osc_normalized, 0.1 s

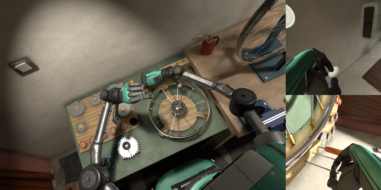R 703 2 128, 82 29 -50, -33 94 1, 0, tips 17 38 106, 19 51 108, 6 44 72, -10 40 64, -21 39 57. L 430 51 469, -38 -92 5, 33 -19 -93, 6, tips 18 -32 106, 18 -62 108, 7 -43 74, -10 -40 66, -21 -39 60. Base. Camera 136 135 1181, 40 -7 -91, -41 -91 -11

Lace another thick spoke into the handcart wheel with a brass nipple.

[-0.006, -0.002, 0.031, 0.000, 0.000, 0.000, 1.00, 0.000, 0.000, 0.000, 0.000, 0.000, 0.000, 0.000, 0.000, 0.000, 0.000, 0.000, -0.006, 0.000, 0.007, -0.008, 0.000, 0.000, 0.000, 0.000, 0.000, 0.000, 0.88, 0.000, 0.000, 0.000, 0.000, 0.000, 0.000, 0.000, 0.000, 0.000, 0.000, 0.000, 0.000, 0.000, 0.000, 0.000, 0.000, 0.000, 0.000]
